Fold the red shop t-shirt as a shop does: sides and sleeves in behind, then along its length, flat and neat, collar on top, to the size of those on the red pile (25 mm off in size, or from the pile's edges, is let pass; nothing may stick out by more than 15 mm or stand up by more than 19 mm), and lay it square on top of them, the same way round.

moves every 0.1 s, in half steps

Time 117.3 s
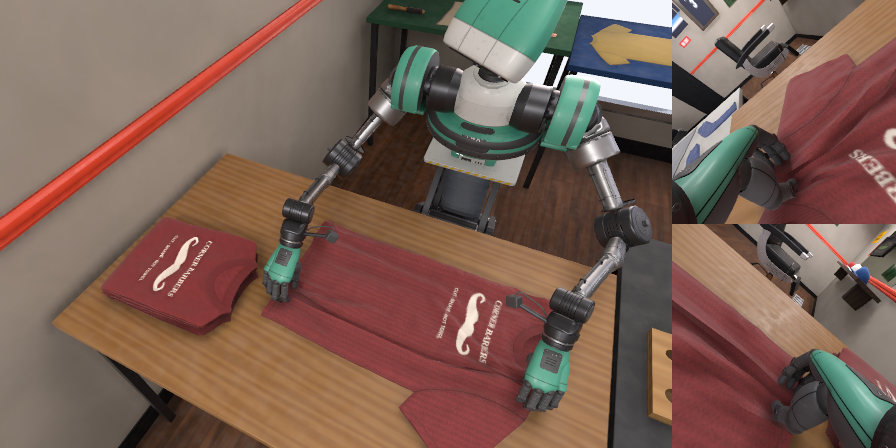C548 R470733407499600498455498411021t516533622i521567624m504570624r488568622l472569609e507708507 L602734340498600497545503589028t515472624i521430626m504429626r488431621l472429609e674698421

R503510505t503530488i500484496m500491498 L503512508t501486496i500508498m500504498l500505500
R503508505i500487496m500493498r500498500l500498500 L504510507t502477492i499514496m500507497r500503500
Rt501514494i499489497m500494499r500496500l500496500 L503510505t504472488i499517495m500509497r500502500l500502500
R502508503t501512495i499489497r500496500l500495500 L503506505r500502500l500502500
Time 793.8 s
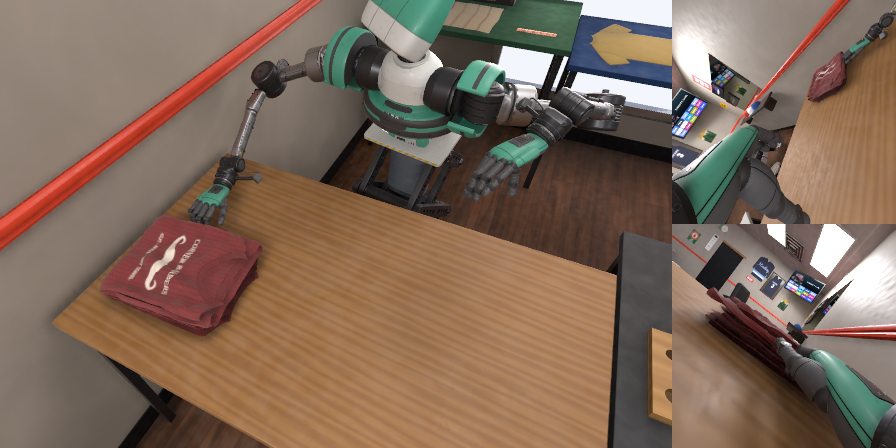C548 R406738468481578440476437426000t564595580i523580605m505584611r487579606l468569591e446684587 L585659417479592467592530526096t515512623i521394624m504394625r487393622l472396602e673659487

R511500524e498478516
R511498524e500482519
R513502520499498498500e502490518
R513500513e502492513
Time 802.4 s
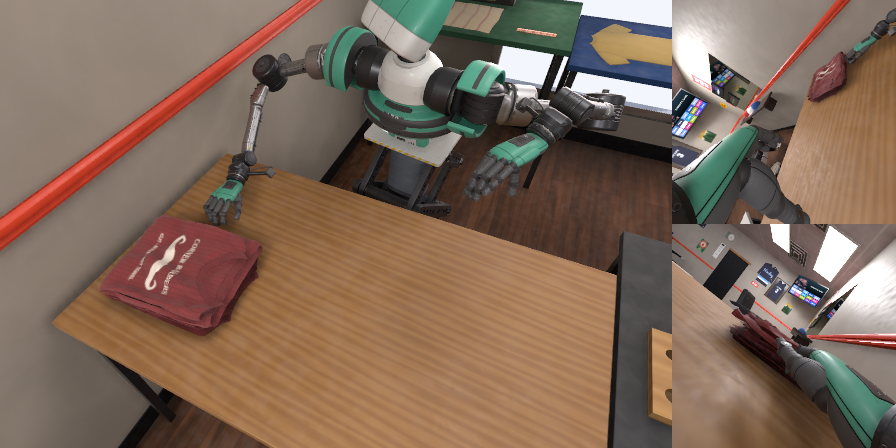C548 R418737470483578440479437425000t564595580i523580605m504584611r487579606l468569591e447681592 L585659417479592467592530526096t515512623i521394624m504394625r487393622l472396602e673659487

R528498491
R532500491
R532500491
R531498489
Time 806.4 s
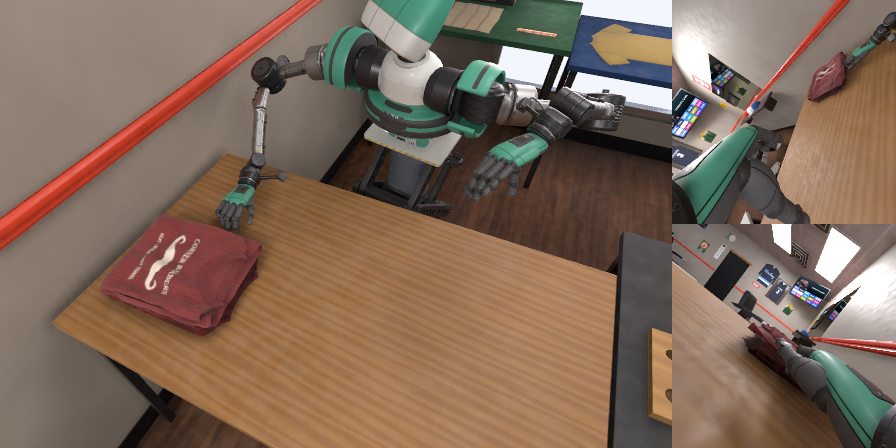C548 R427737464483578440479437425000t564595580i523580605m504584611r487579606l468569591e446682589 L585659417479592467592530526096t515512623i521394624m504394625r487393622l472396602e673659487

R495500489
R495498489
R495498489
R494500492
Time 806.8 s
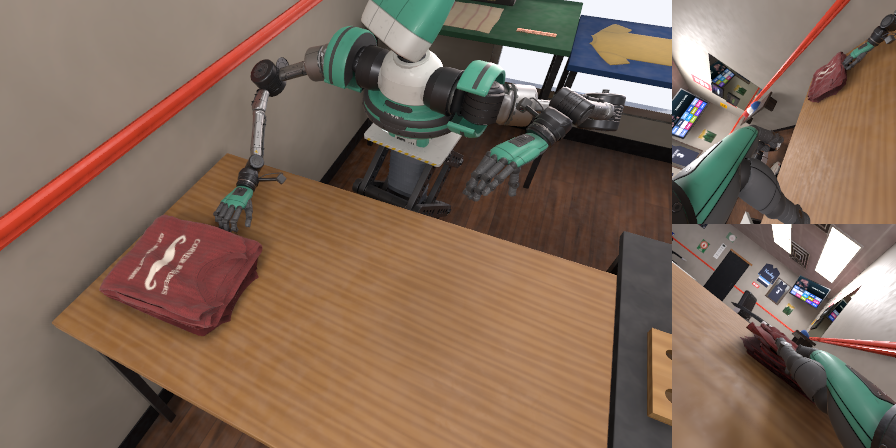C548 R426737462483578440479437425000t564595580i523580605m504584611r487579606l468569591e446683587 L585659417479592467592530526096t515512623i521394624m504394625r487393622l472396602e673659487

R494500492
R496498491
R495498489
R495500489
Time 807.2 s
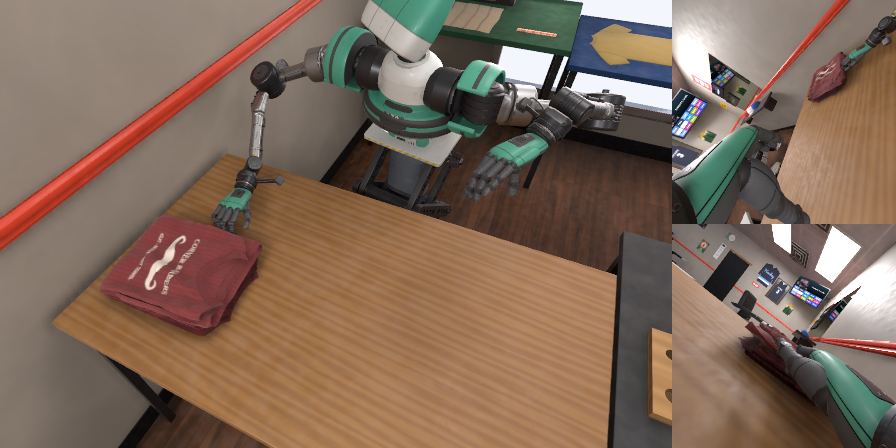C548 R425736460483578440479437425000t564595580i523580605m504584611r487579606l468569591e446684585 L585659417479592467592530526096t515512623i521394624m504394625r487393622l472396602e673659487

R496500491
R497500492m501500500
R496498493
R497500495
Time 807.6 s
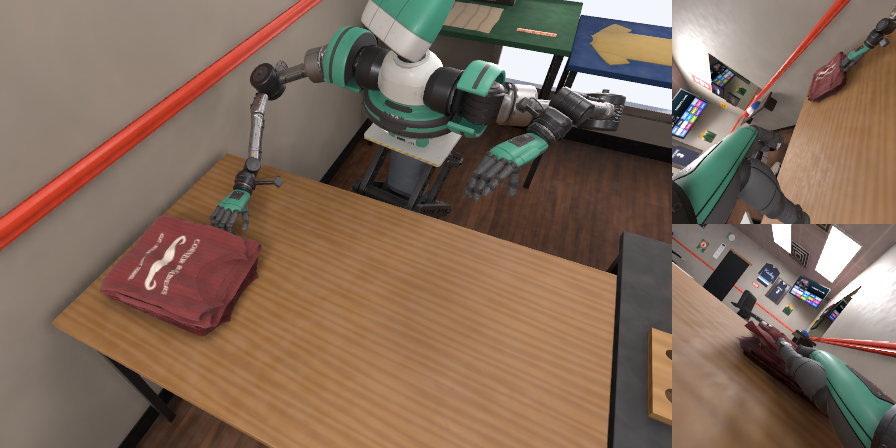C548 R425736458483578440479437425000t564595580i523580605m505584611r487579606l468569591e446685584 L585659417479592467592530526096t515512623i521394624m504394625r487393622l472396602e673659487

R497500495
hold
Rm500501499
hold
hold
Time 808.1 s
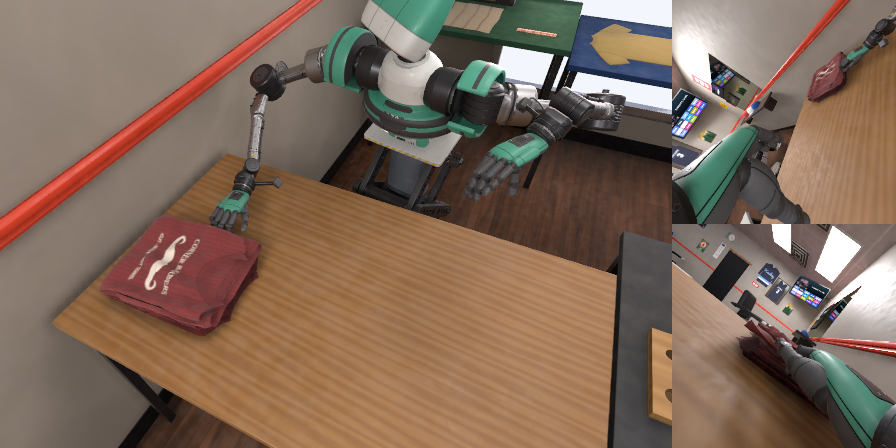C548 R424736458483578440479437425000t564595580i523580605m505584610r487579606l468569591e446685583 L585659417479592467592530526096t515512623i521394624m504394625r487393622l472396602e673659487

R504500509m499501500
R508500519
R512498526m499500501
R515498526m500500501e502484521
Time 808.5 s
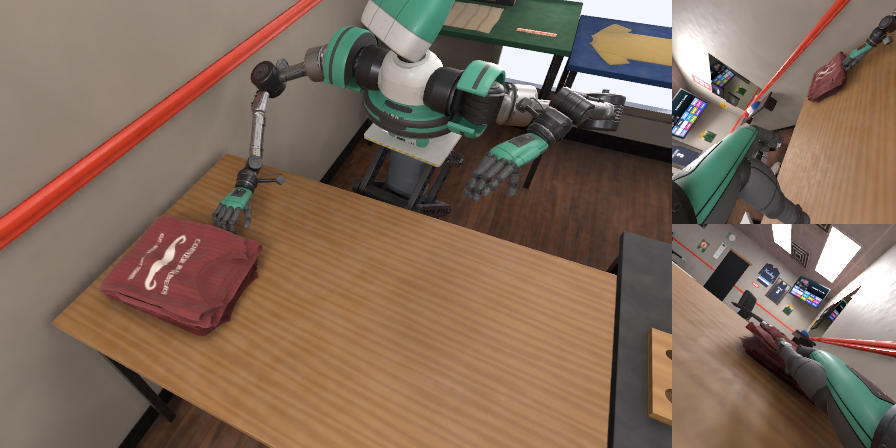C548 R426736462483578440479437425000t564595580i523580605m504585611r487579606l468569591e446684586 L585659417479592467592530526096t515512623i521394624m504394625r487393622l472396602e673659487

R514498522e499484517
R514500514
R516502506m500499500
R518500498
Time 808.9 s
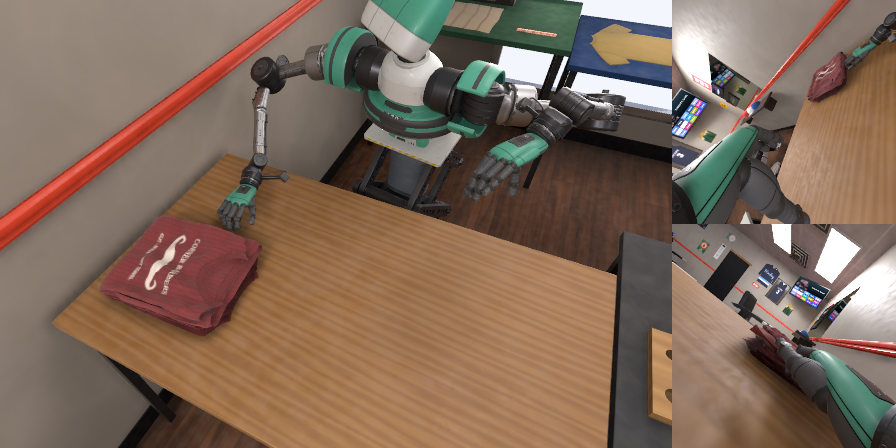C548 R429737464483578440479437425000t564595580i523580605m504584611r487579606l468569591e446681589 L585659417479592467592530526096t515512623i521394624m504394625r487393622l472396602e673659487

R522500493
R527500490
R528500488
R528500488
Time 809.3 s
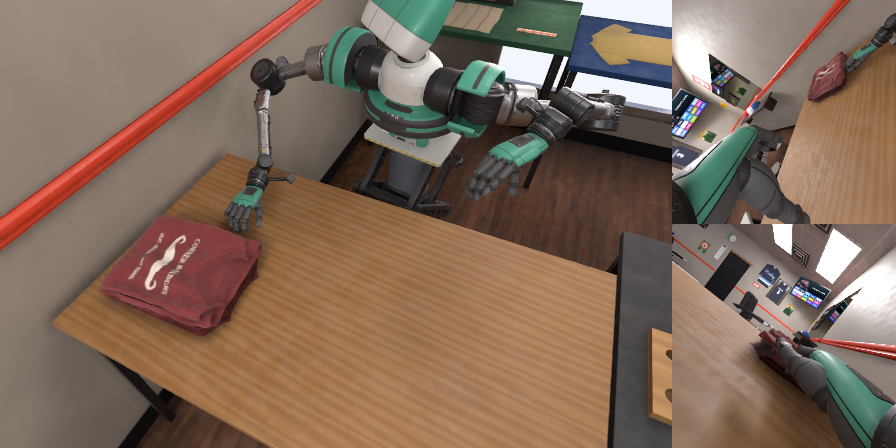C548 R435737462483578440479437425000t564595580i523580605m504584611r487579606l468569591e446682588 L585659417479592467592530526096t515512623i521394624m504394625r487393622l472396602e673659487

R528498488
R525500491
hold
hold
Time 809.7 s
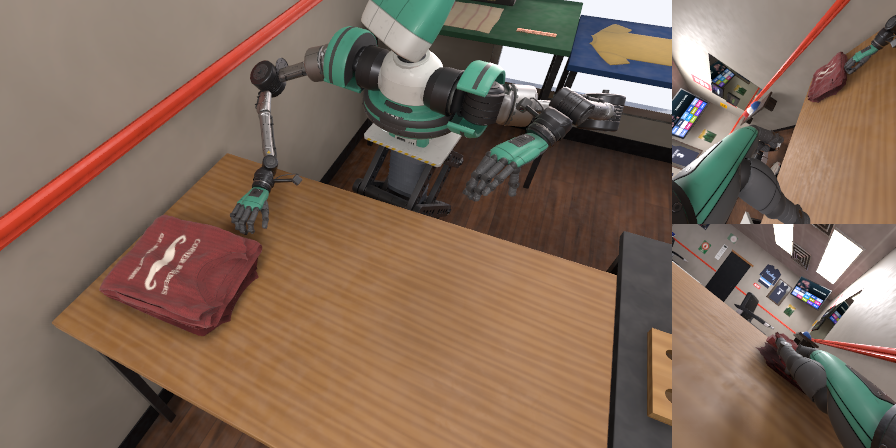C548 R439737461483578440479438425000t564595580i523580605m504584611r487579606l468569591e446683586 L585659417479592467592530526096t515512623i521394624m504394625r487393622l472396602e673659487

R500498500
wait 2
R499500498
R499500496
R498500494
R498500494
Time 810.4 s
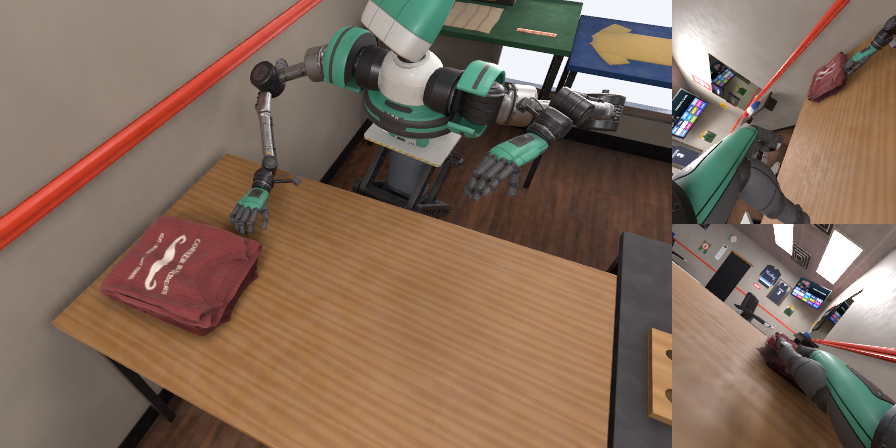C548 R439737460483578440479438425000t564595580i523580605m504584611r487579606l468569591e446684586 L585659417479592467592530526096t515512623i521394624m504394625r487393622l472396602e673659487

R497498492
R498498489
R498500489
R497502492
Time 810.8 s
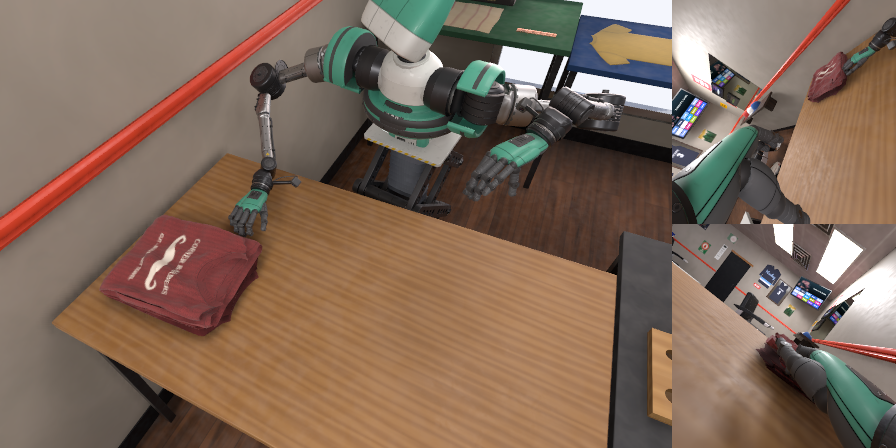C548 R438737458483578440479438425000t564595580i523580605m504584611r487579606l468569591e446684584 L585659417479592467592530526096t515512623i521394624m504394625r487393622l472396602e673659487

R497500492
R498498489
R498498489
R496500491
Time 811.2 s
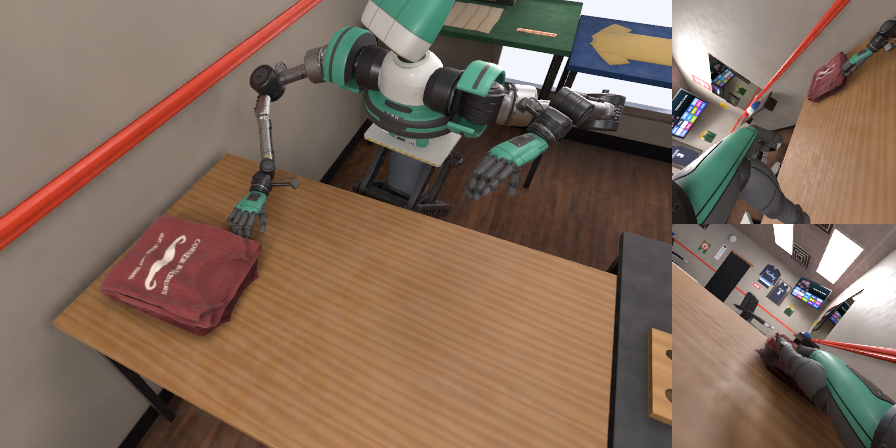C548 R438737456483578440479438425000t564595580i523580605m504584611r487579606l468569591e446685582 L585659417479592467592530526096t515512623i521394624m504394625r487393622l472396602e673659487

R496500491
R499500491
R500500493
R498500494
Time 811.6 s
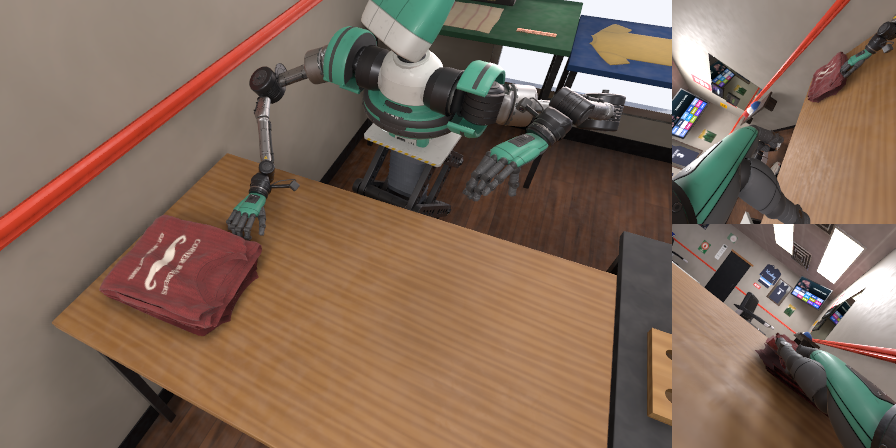C548 R437737454483578440479438425000t564595580i523580605m504584611r487579606l468569591e445686581 L585659417479592467592530526096t515512623i521394624m504394625r487393622l472396602e673659487

R497498495
Rm501501500
hold
hold
hold
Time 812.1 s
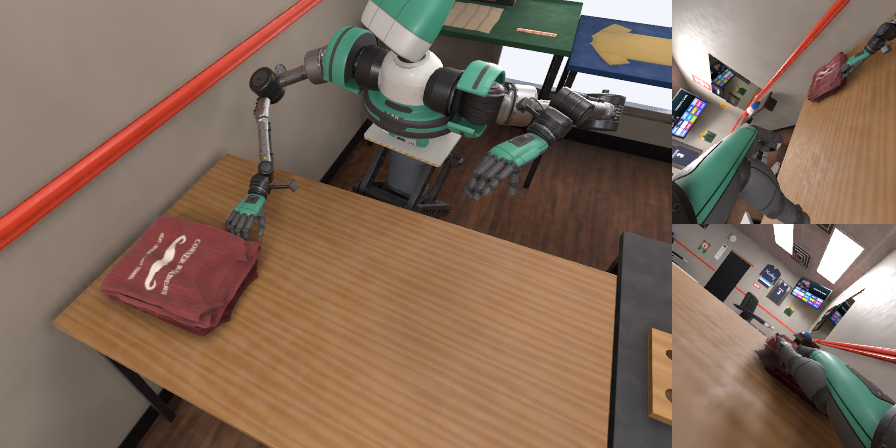C548 R437737454483578440479438425000t564595580i523580605m505584611r487579606l468569591e445686580 L585659417479592467592530526096t515512623i521394624m504394625r487393622l472396602e673659487

R505500511
R508500523
R511498531
R514498532e502484525
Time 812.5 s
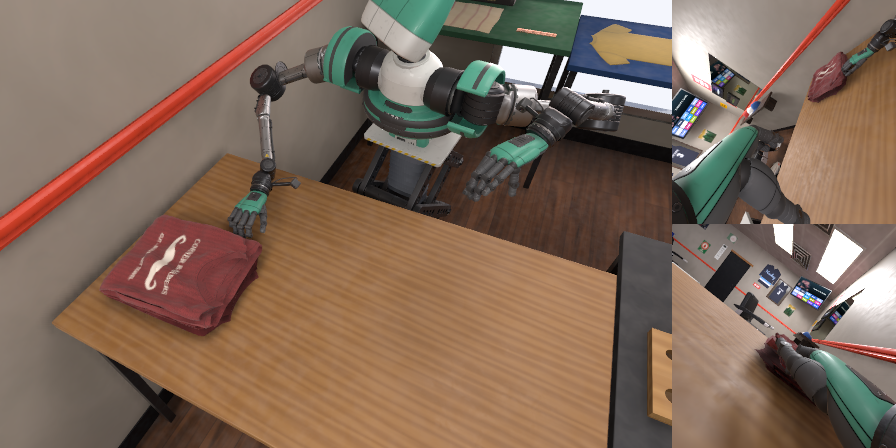C548 R438737457483578440479438425000t564595580i523580605m505585611r487579606l468569591e446685584 L585659417479592467592530526096t515512623i521394624m504394625r487393622l472396602e673659487

R510496527498500501500m499500500e502484521
R507496522
R504492514502500499500
R499482506502502499500
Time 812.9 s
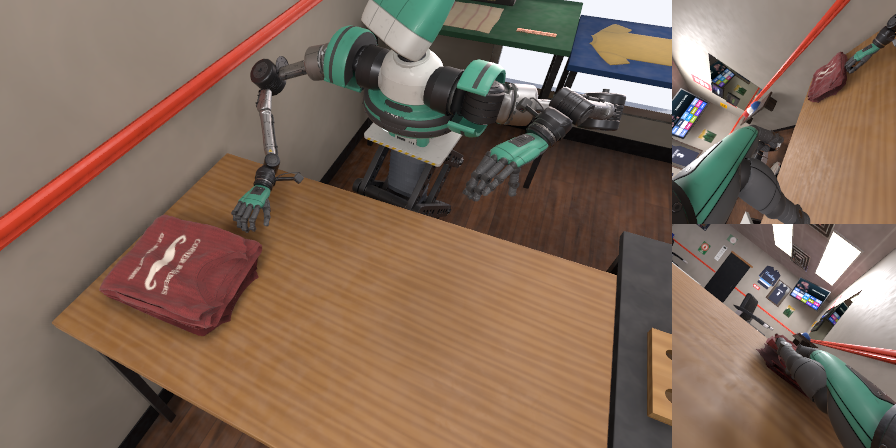C548 R440736462483578440479437425000t564595580i523580605m504585611r487579606l468569591e446682587 L585659417479592467592530526096t515512623i521394624m504394625r487393622l472396602e673659487

R498470501503506498500
R498460501506508498500
R498448501506510498500
R497444502508510497500
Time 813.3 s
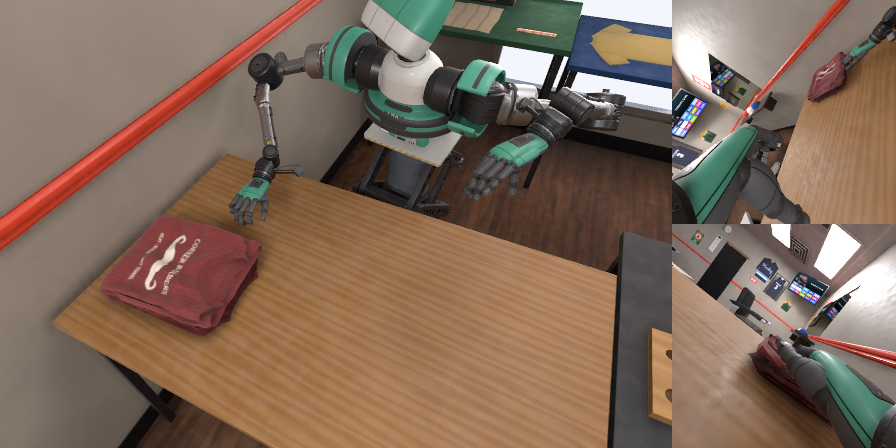C548 R439728463481580443474440424000t564595580i523580605m504585611r487579606l468569591e445677588 L585659417479592467592530526096t515512623i521394624m504394625r487393622l472396602e673659487

R497442499508512497500
R499444498508512497500
R499450498506510498500
R498452497506510498500
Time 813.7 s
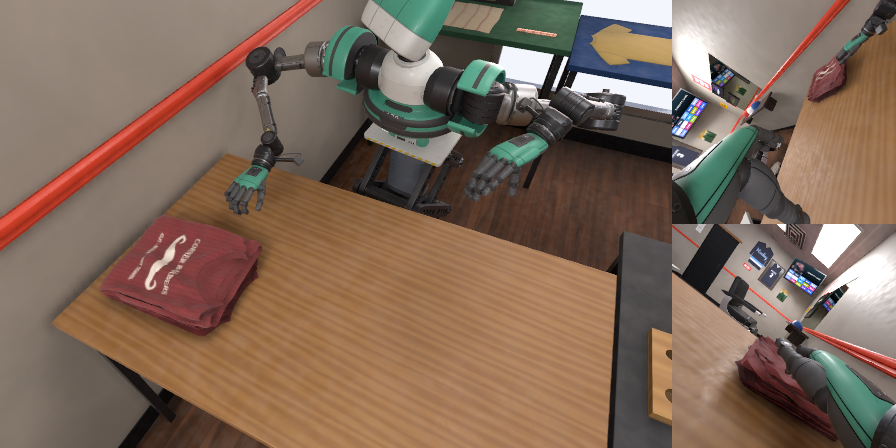C548 R439717463478583449467445424000t564595580i523580605m504585611r487579606l468569591e443672588 L585659417479592467592530526096t515512623i521394624m504394625r487393622l472396602e673659487

R497452492505510497500
R499452488505510497500
R497454488503510498500
R498454487503510498500
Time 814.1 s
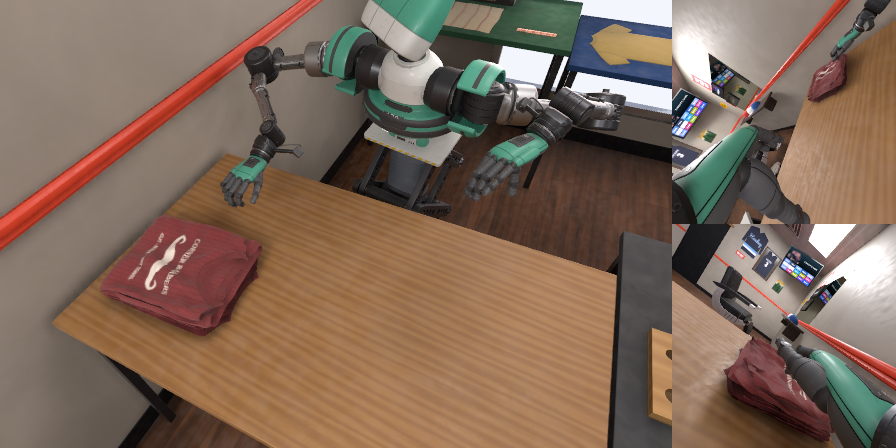C548 R439707461476586454460448424000t564595580i523580605m504585611r487579606l468569591e442671585 L585659417479592467592530526096t515512623i521394624m504394625r487393622l472396602e673659487

R499456484505510497500
R498456482506508498500
R497458481504508499500e491492468
R497460481503510498500
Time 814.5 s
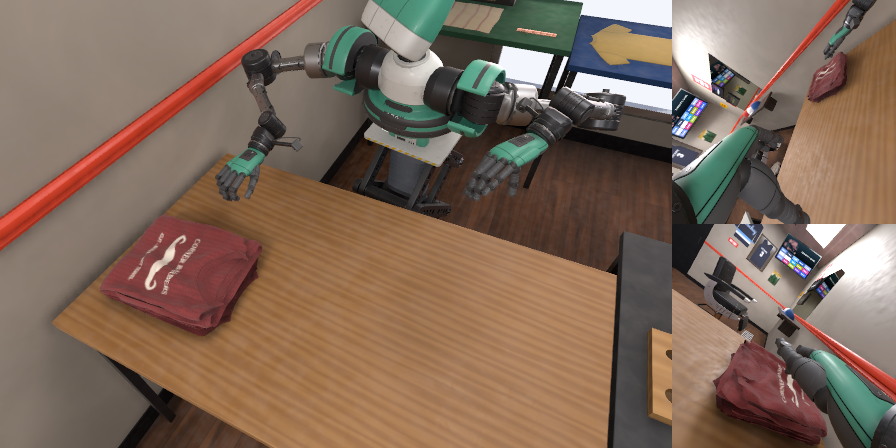C548 R438698458475588459455452425000t564595580i523580605m504585611r487579606l468569591e440670579 L585659417479592467592530526096t515512623i521394624m504394625r487393622l472396602e673659487

R496462479503510498500
R496464479503508498500
R496466479502508499500
R497468481502508499500
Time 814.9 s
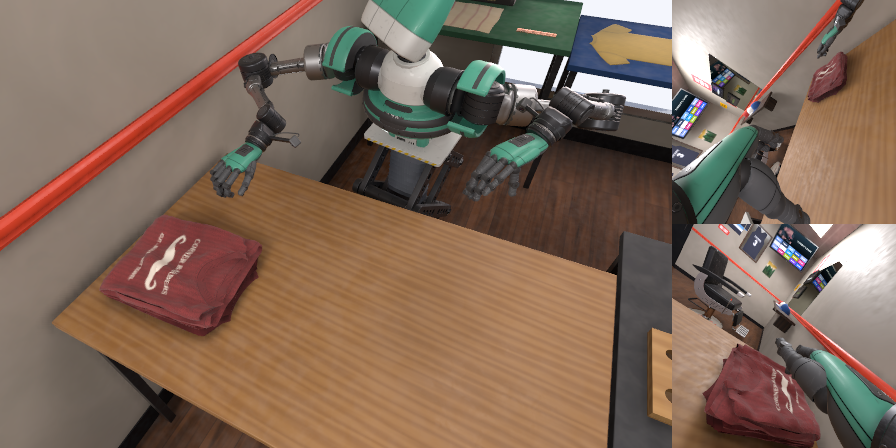C548 R437691454474589462449454427000t564595580i523580605m504585611r487579606l468569591e439669572 L585659417479592467592530526096t515512623i521394624m504394625r487393622l472396602e673659487

R498470479502508499500
R498472482502508499500
R498476482502506499500
R497480485502504499500
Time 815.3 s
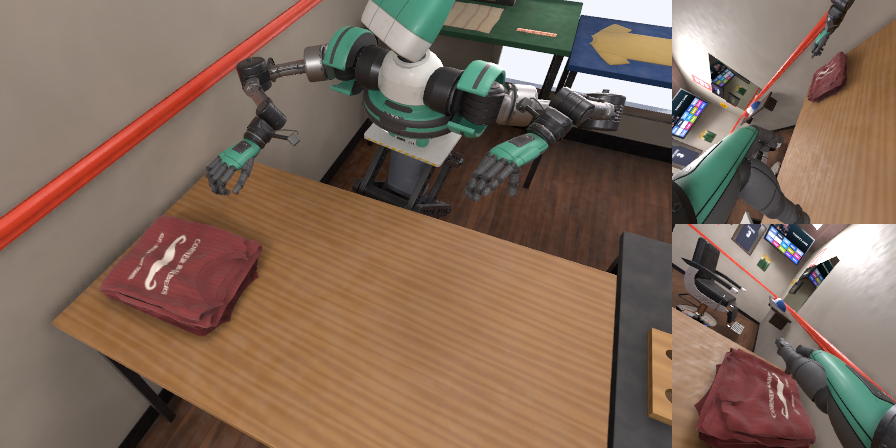C548 R437685450473590465445456429000t564595580i523580605m504585611r487579606l468569591e439669565 L585659417479592467592530526096t515512623i521394624m504394625r487393622l472396602e673659487

R501488490
hold
hold
hold
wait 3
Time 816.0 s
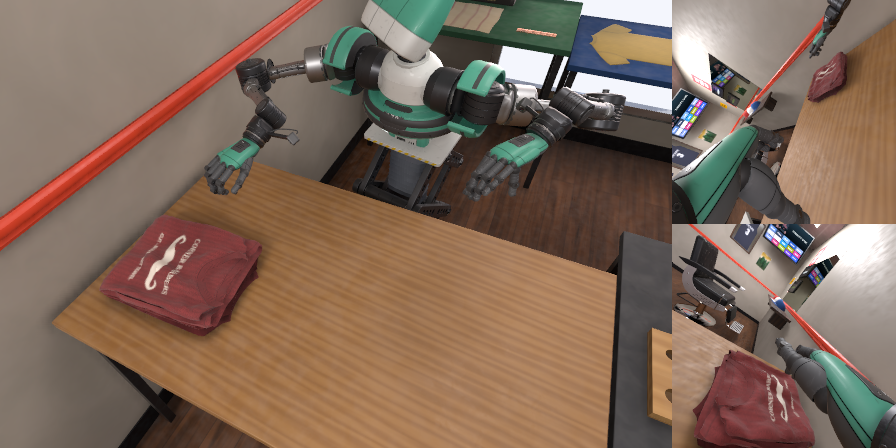C548 R437684449473590466444456430000t564595580i523580605m504585611r487579606l468569591e439668563 L585659417479592467592530526096t515512623i521394624m504394625r487393622l472396602e673659487

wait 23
Rt500501499i500504502
Rt498503498i501520508m500511506r500504503l500501501
Rt495506496i502541505m500534509r499523509l499510506
Rt495505497i503551492m500554499r497545505l496530507
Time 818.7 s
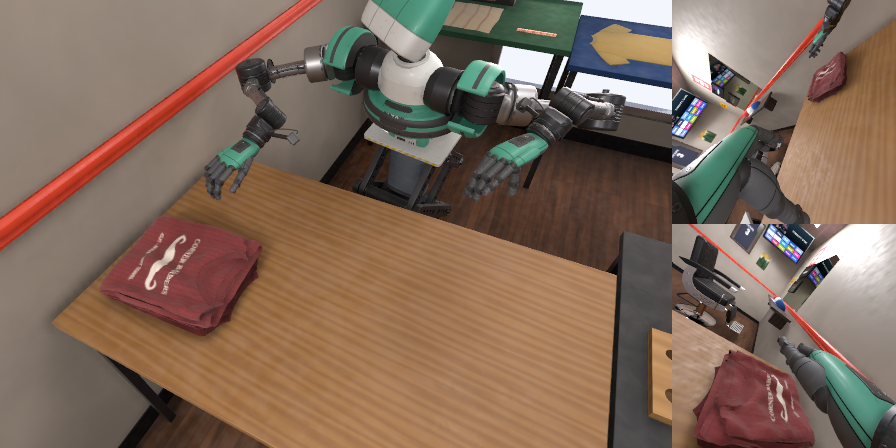C548 R437684449473590466444456430000t562600577i525613613m504610621r486595614l467576596e439668563 L585659417479592467592530526096t515512623i521394624m504394625r487393622l472396602e673659487

Rt493505497i502536487m500552485r497551494l494545497
Ri501518489m500528486r497537486l495537490
Ri500506495m500511491r499516489
Rt499501499i500504496m500505495r499508492l499507495
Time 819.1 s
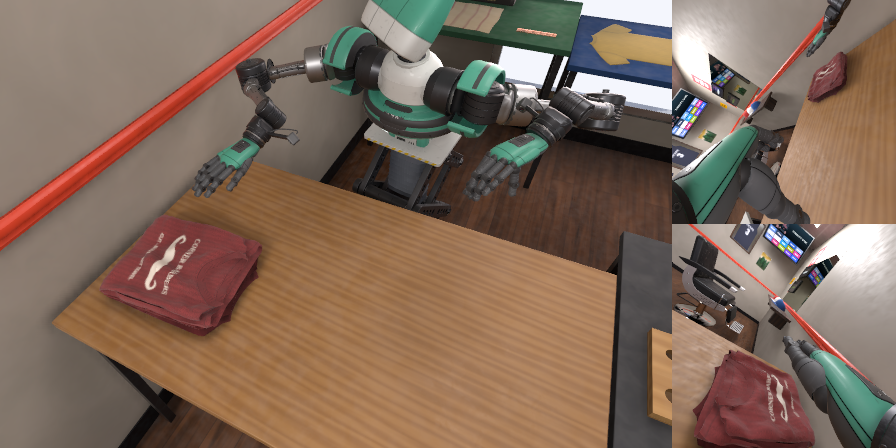C548 R437684449473590466444456430027t556603575i526641599m504650605r483640602l461619589e439668563 L585659417479592467592530526096t515512623i521394624m504394625r487393622l472396602e673659487

Rr500505494l499503497
R498500501l499503497
R484510501
R468524502
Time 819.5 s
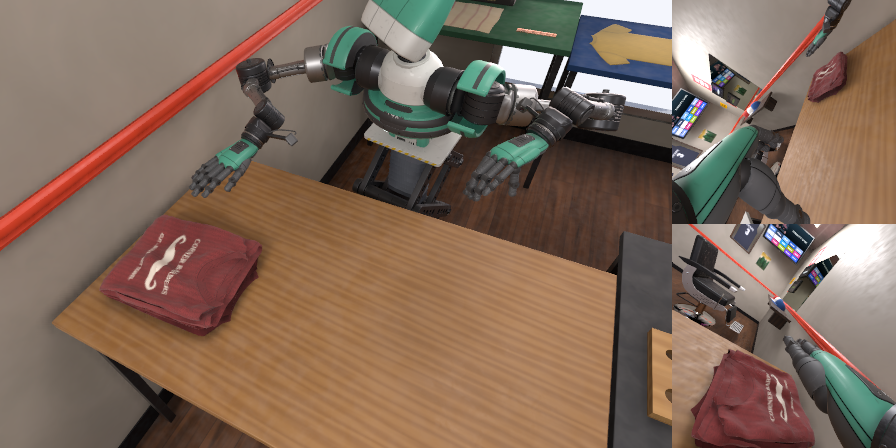C548 R435685449473590466444456430029t556604574i526643597m504653602r483645597l460623585e439669564 L585659417479592467592530526096t515512623i521394624m504394625r487393622l472396602e673659487

R456536503500502500500
R449540503
R443544501e501502516
R439546502498500501500
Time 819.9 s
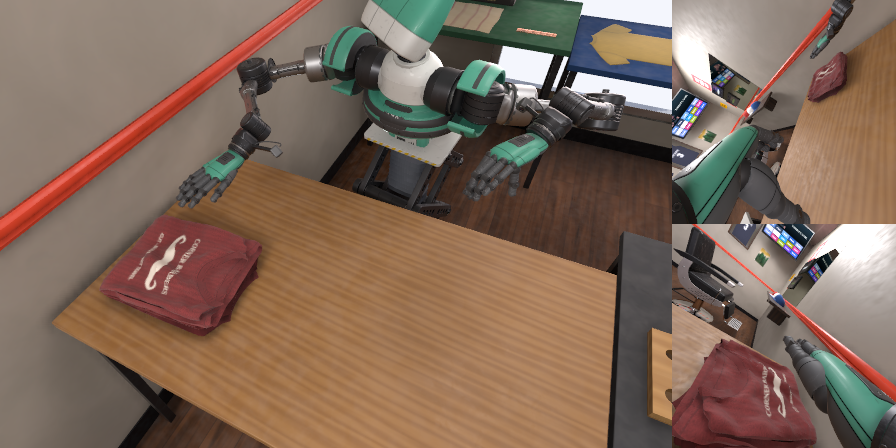C548 R424694449472590466444456430029t556604574i526643597m504653602r483645597l460623585e439670567 L585659417479592467592530526096t515512623i521394624m504394625r487393622l472396602e673659487

R435546503497500502500
R430552503
R426552504497500502500
R426552504
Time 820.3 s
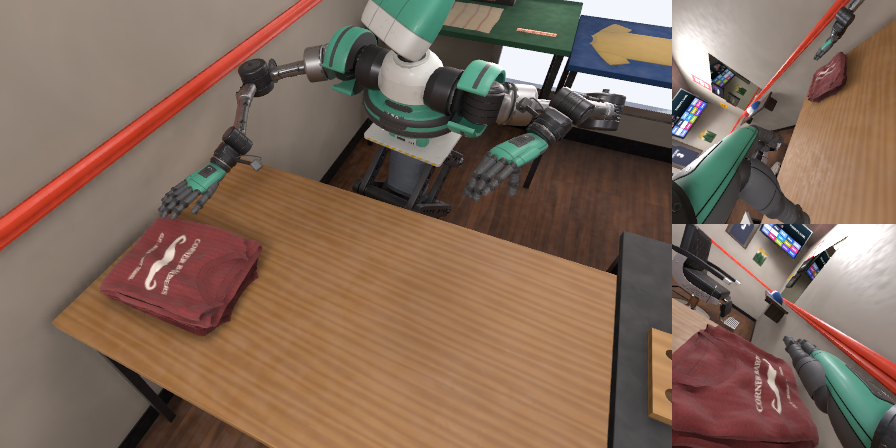C548 R409705449471589464444454431029t556604574i526643597m504653602r483645597l460623585e440672569 L585659417479592467592530526096t515512623i521394624m504394625r487393622l472396602e673659487

R426552504497500502500
R426552504497500502500
R426550504496500505500
R427548505
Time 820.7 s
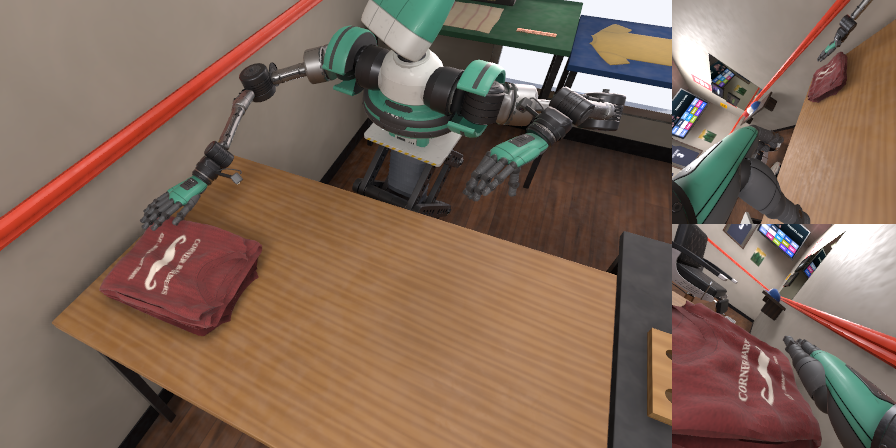C548 R393715450470587462445452432029t556604574i526643597m504653602r483645597l460623585e440676567 L585659417479592467592530526096t515512623i521394624m504394625r487393622l472396602e673659487

R431546505495502503500
R434542505495502503500
R438538505495500503500e502510474
R443532504496500505500
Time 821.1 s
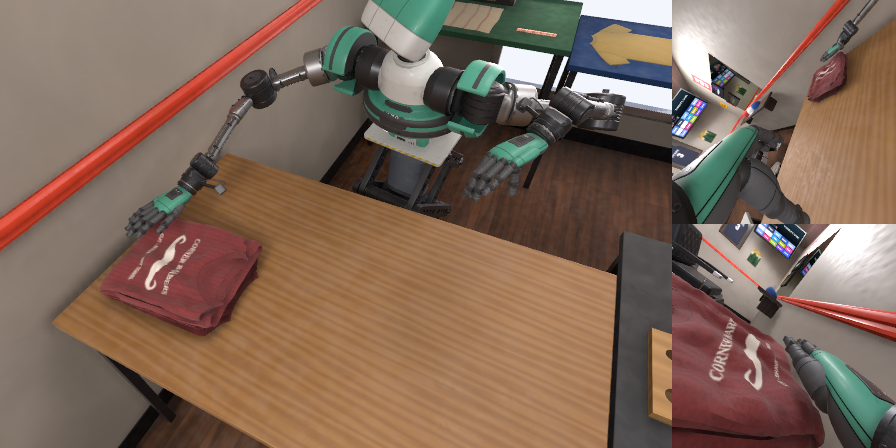C548 R379724450468586460446448434029t556604574i526643597m504653602r483645597l460623585e441679562 L585659417479592467592530526096t515512623i521394624m504394625r487393622l472396602e673659487

R450528504496500505500
R461524502
R475512502
R491502501498500501500
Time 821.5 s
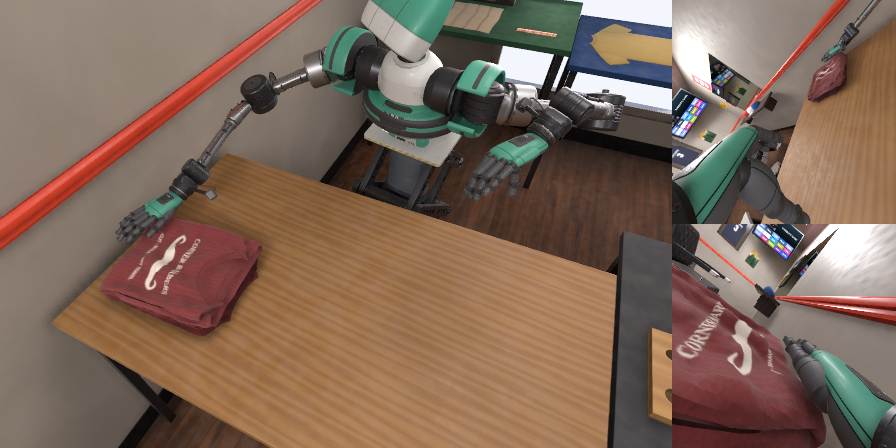C548 R371728451467585458447447434029t556604574i526643597m504653602r483645597l460623585e442680557 L585659417479592467592530526096t515512623i521394624m504394625r487393622l472396602e673659487

hold
hold
hold
R500504500
R500508500
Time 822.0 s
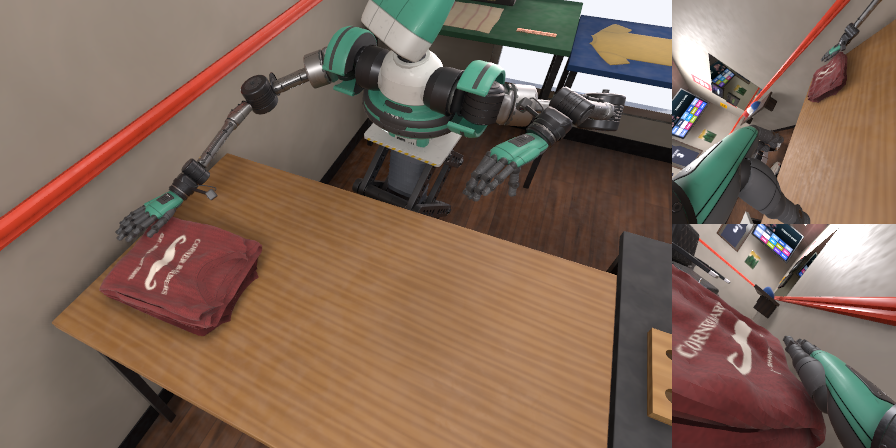C548 R372728451466584458447446434029t556604574i526643597m504653602r483645597l460623585e442681557 L585659417479592467592530526096t515512623i521394624m504394625r487393622l472396602e673659487

R500510500
R502510499
R500510500
R500510500
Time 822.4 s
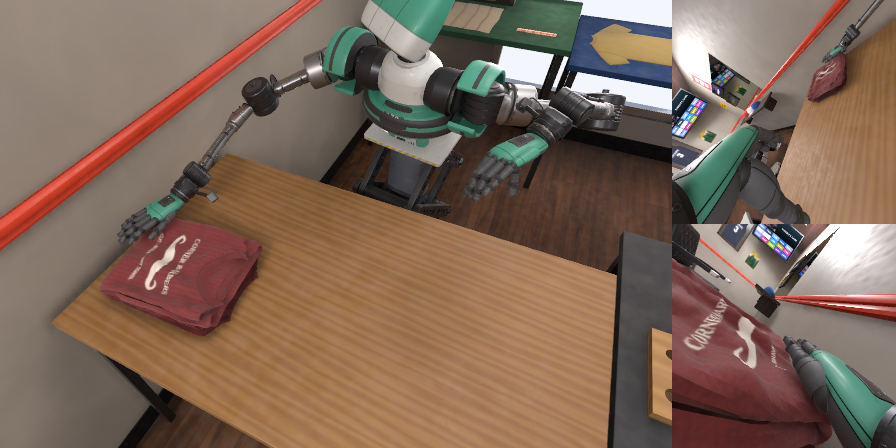C548 R372730450466584458447446434029t556604574i526643597m504653602r483645597l460623585e443682557 L585659417479592467592530526096t515512623i521394624m504394625r487393622l472396602e673659487

R500510500
R500512500
R500512500
R502510499
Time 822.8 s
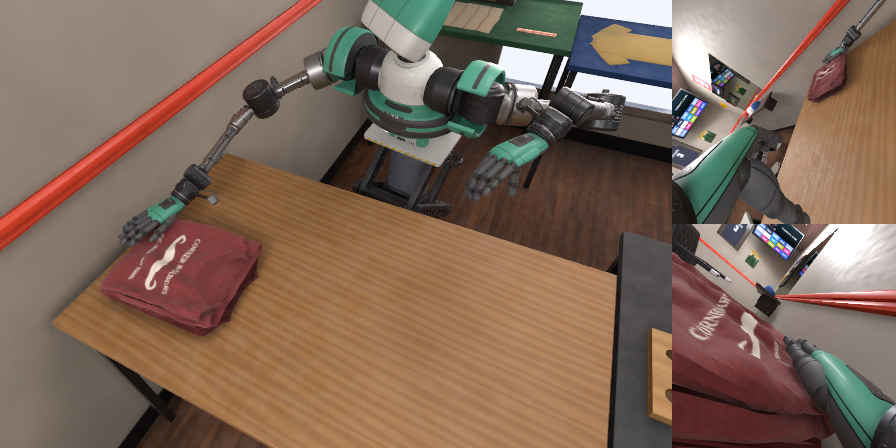C548 R372733450466584458447446435029t556604574i526643597m504653602r483645597l460623585e443684556 L585659417479592467592530526096t515512623i521394624m504394625r487393622l472396602e673659487

R500510500
R500510500
R500510500
R500510500
